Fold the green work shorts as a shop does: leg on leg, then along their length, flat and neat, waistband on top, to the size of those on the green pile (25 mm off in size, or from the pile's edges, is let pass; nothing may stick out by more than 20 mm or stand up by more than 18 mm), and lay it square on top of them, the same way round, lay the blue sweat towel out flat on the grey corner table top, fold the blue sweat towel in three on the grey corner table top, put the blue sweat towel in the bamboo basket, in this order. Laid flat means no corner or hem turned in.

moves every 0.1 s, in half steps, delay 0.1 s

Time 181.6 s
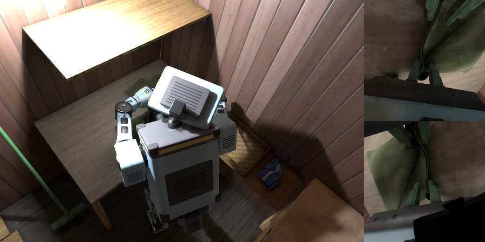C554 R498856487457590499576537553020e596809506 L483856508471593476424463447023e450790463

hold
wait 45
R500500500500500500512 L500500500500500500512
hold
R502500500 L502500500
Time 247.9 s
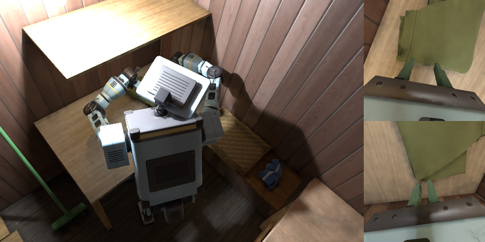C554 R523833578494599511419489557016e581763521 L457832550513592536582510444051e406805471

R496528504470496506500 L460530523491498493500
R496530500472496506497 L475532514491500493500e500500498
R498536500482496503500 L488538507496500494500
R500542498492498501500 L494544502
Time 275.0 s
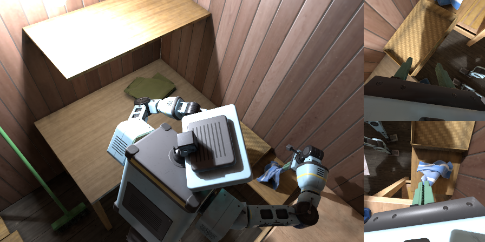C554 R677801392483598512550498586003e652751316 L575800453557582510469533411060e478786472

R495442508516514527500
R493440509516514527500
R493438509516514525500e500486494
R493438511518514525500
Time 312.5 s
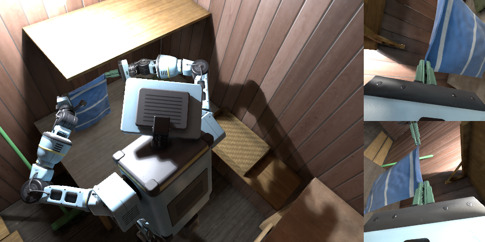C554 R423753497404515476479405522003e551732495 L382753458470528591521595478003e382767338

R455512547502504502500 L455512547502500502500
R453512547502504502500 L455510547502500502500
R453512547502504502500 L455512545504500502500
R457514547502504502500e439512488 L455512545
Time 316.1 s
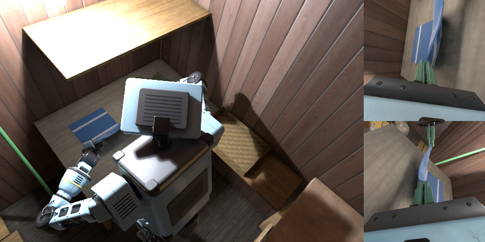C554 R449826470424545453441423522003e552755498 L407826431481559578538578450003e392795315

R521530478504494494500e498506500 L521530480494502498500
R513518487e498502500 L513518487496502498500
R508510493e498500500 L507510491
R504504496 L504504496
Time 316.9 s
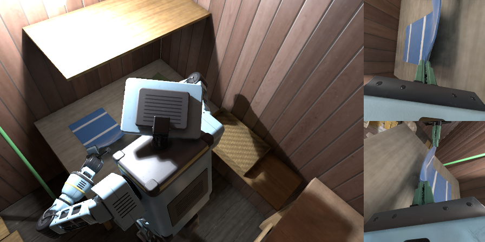C554 R454833465428549451437425517003e552756498 L413833426483563576538575446003e394796312

hold
R502506498502498498500 L504506498498500500500
R506512494506496498500 L508512493496500500500
R513522487510496497500 L511522487494502500500
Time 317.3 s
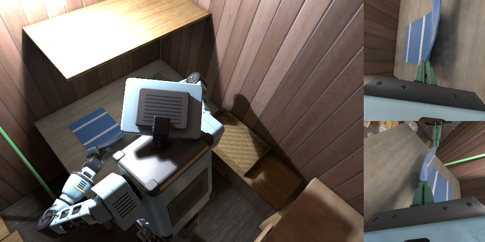C554 R454834465429550451436425516003e551756498 L413834425483563575537575445003e394797312

R519532481514494497500 L519532481492504503500
R524542476518492495500 L522540474490504503500
R526544472520490495500 L526542472488504503500
R526542472522490494500 L526544472486504505500
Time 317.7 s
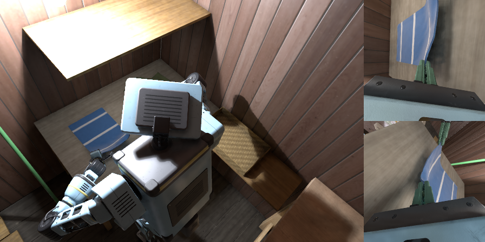C554 R459842460433558453433426504003e551757498 L417841421483568572535572440003e395799311

R526542472524490494500 L526542472486504505500
R524538474524492496500 L524538474488504505500
R522534476522494498500 L522534476490502505500
R521530478522498498500 L521530478492502505500
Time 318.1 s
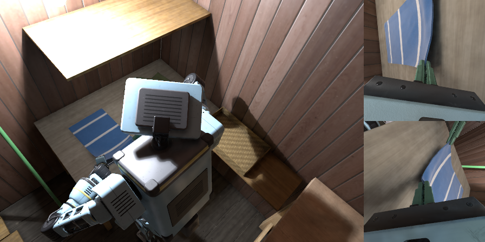C554 R464850454438567460431429486003e548758497 L423850415482573566530568433003e398801310

R521528480522498498500 L521528478492502507500
R517524481520498501500 L517524481492500507500
R513520485516498501500 L515518485492500505500
R511512489512500501500 L509512491494502504500
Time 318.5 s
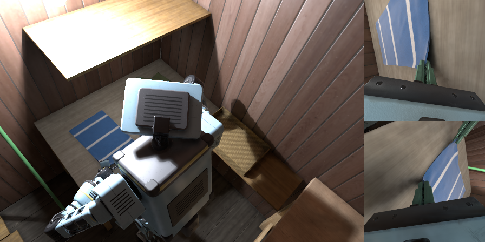C554 R468856450439573470432432474003e547761497 L427856411480576562527565429003e400805310

R508506493508500501500 L506508494
R504504498504500500500
hold
hold
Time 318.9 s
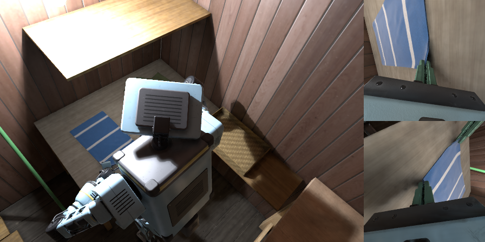C554 R469858449438574473432433471003e547763497 L428858409479577561526564428003e401806310

R496496498500500500513 L498496504498500500514
R494494496 L498494506500500500513
hold
hold
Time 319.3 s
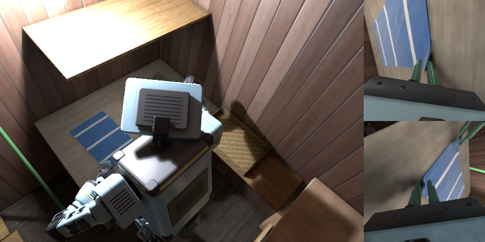C554 R468857448438574474432433471016e546762497 L428857410479577561526564428016e401806310

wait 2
R504500502 L500498496
R508498505 L503498490
R519498509 L507498481
R527496512500500500503 L510498473500500500503
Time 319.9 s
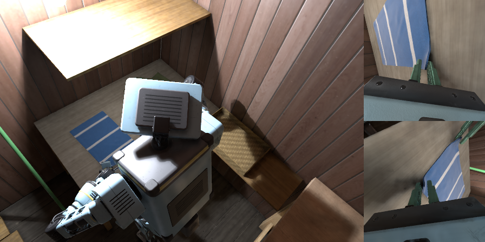C554 R470857449438574473432433471016e547762497 L428857409479577561526564428016e401805309

R529492512500502498500 L512494471498500500500
R525490510500506496500 L510490473496498498500
R517488507497516490500 L507488481492494497500
R510486505497526486505e500484502 L503484490489492493505
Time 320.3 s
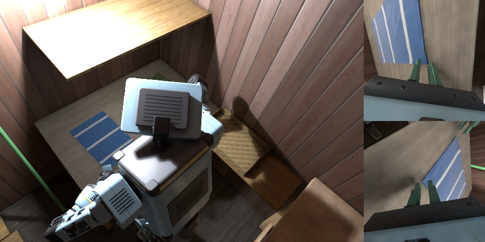C554 R476855451439576476429435474019e553759497 L430855403479578559527562427019e401804305

R504482502497528484500e498486500 L502480494487490491500
R506478502497528482503e498486500 L504478494485490493504
R504476502497528482500e496486500 L504476496485490493500
R506480502497528482504e496494500 L502478494485490491503
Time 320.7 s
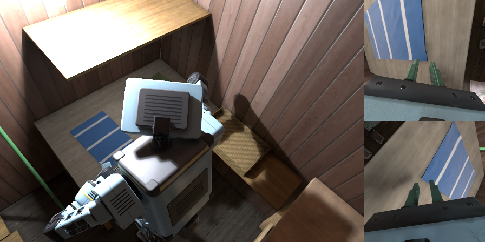C554 R477850452445582486418444492027e553756498 L431850401480585549536553423028e400804309

R504476502497528482500e498494500 L500476496487490493500
R506480502497528482500e498500500 L502480496487490493500
R504486502497528482500e496506500 L502484498487490493500
R502490502497528482505e490512499 L502490498485490491505
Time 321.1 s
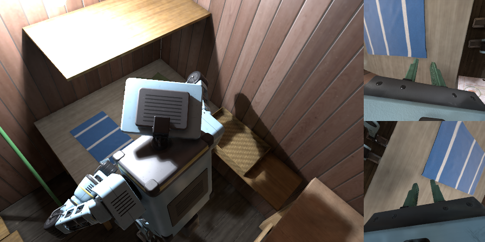C554 R478846452454589495412455512031e552755498 L431846400482590539545543422031e399804314

R500492500497528482500 L498492500485490491500
R498494496497528482500 L498494502487490491500
R491494493497530484500 L498494506487490493500
R489494491497530484504 L501492508485490493504
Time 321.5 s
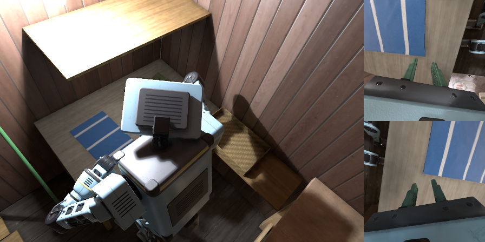C554 R478844452466594501411467533036e548756497 L431844400485595528554532422036e398804320

R489494489497528482500 L499494512485490493500e497498538
R485494487497528482500 L499496514487490491500
R481496485497528482500 L497496514487490491500
R481498483495528482504 L497496516487490493504
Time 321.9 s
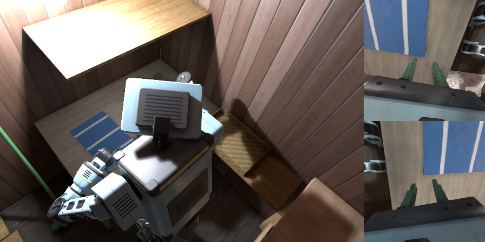C554 R475843449479598505418480553040e537755496 L431843403490598517561520424040e398804328

R479498483497528482500 L497496518487490493500
R479498483497528484500 L497498518487492493500e497492536
R483498485497520488500 L497498516490494495500e490484531
R491500491497512492500 L499500510494496496500e491486519
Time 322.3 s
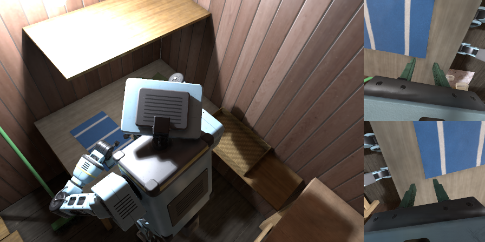C554 R470842446493600505429491570044e525756493 L430842407494600507567509427044e398804335

R496498496 L500500504498498498500e494492506
R500500498
hold
hold
R498508502 L500506500
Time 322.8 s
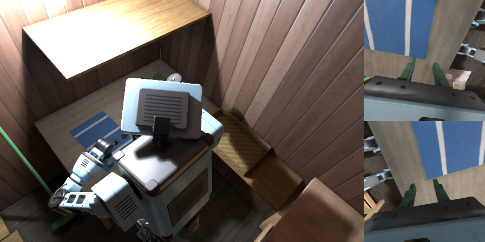C554 R470842445495600505431493573044e523756492 L430842408495600505569507428044e397802338

R498516504 L500516500500498500500
R496528506500498500500 L500530502
R493540509500496500500e492516495 L502540504500496500500
R491548509500494500500 L502548502500494500500
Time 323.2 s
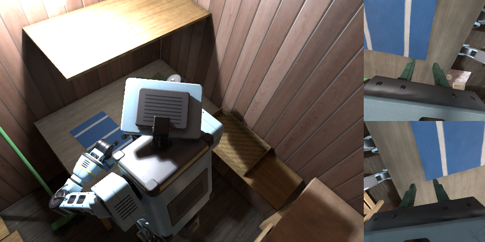C554 R469846446495600505431493572044e522759492 L430846408495600505569507428044e398803337

R493552509500494500500 L500552502500494500500
R496548506 L500548502
R498540504 L500538502500498500500
R500530500 L500528500
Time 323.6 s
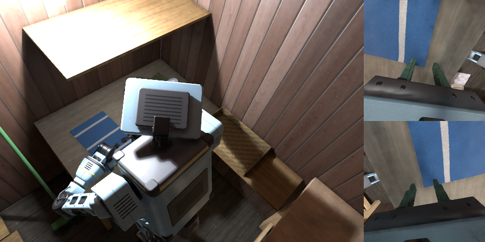C554 R468857447495600504428494569044e521764490 L431856408495600504572507431044e401806336

R500520500 L502522500
R500512498 L500514500
R500508500 L500508500
hold
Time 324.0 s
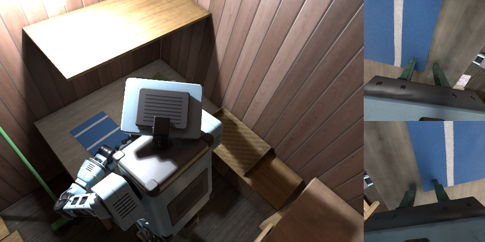C554 R468862447495600504428494569044e520768489 L431861408495600504572507431044e402808335

R500502500
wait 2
R500504500 L500504500
R500506500500498500500
R500506500
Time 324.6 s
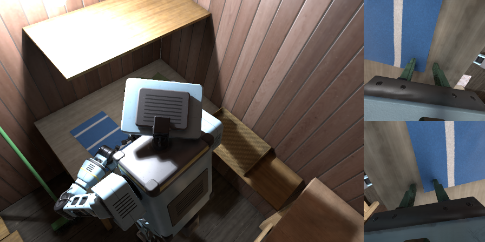C554 R468862447495600505428493569044e520768489 L431862408495600505572507431044e402808335

R500506500500500500493 L500504500500500500493
R498506502 L498504502
R494506504500500500493 L494504504500500500490
R492506507 L492504507
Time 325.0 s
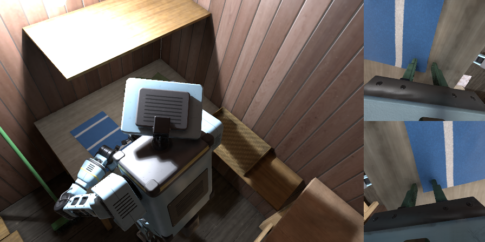C554 R467862448495600505428493569031e520768489 L430862409494600505572507431031e402808335

R494506506500500500493 L494504506500500498493
R493506509 L492504507
R494506506498500498491 L492504507500500500492
R493506509 L492504507
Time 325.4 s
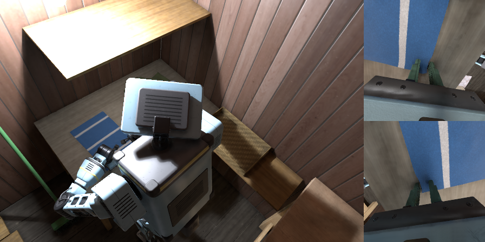C554 R466862449494600505428492569016e520768489 L429862410495600505572507431016e402808336

R494506506500500500494 L494506504498500500494
R492506507500500500500 L492506507
R494508506500500498495 L492506507
R493508509500500500500 L490506507
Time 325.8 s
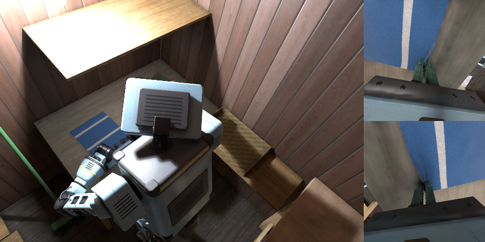C554 R465862450495600505428493569004e519768489 L428862411495600505572507431009e402807337

R493508509 L488506507
hold
hold
hold
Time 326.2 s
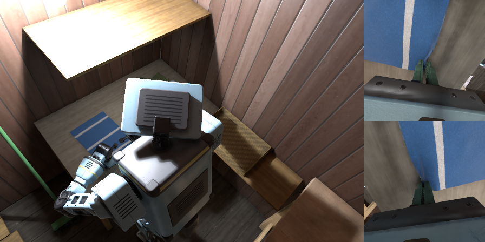C554 R464862451495600505428493569003e519768489 L427862412495600505572507431008e402807338

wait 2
R498504504 L496502502
R498500504e496492500 L496498502
R498492504498500498500 L494492502498500498500
R496482504 L492482505
R493470509496500496500 L491472509498500496495
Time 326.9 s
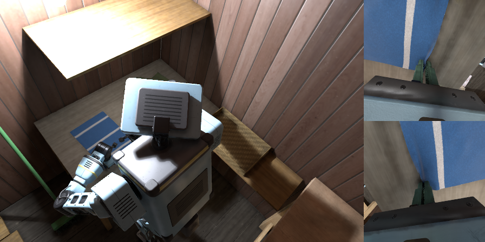C554 R463860451495600504428494569003e519766489 L426860412496600504572506431008e401807338

R489464513496500494500 L489466511496500494500
R483464517496502494500 L483464515494500494500
R477464520494500494500 L479464522494500494500
R476464524493500492500 L476464524493500492500
